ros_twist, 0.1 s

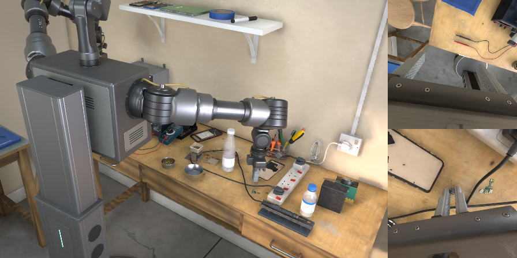R 506 -446 20, 0 1 -100, -83 -56 0, 12. L 479 414 320, 0 0 -100, 0 -100 0, 110. Base. Camera -728 -837 950, 76 44 -48, 51 -86 3

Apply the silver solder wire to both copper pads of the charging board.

right_twist: {linear: {x: 0.000, y: 0.000, z: 0.000}, angular: {x: 0.00, y: 0.00, z: 0.00}}
right_gripper: {position: 0.022}
left_twist: {linear: {x: 0.000, y: 0.000, z: 0.000}, angular: {x: 0.00, y: 0.00, z: 0.00}}
left_gripper: {position: 0.110}
cmd_vel: {linear: {x: 0.000, y: 0.000}, angular: {z: 0.00}}
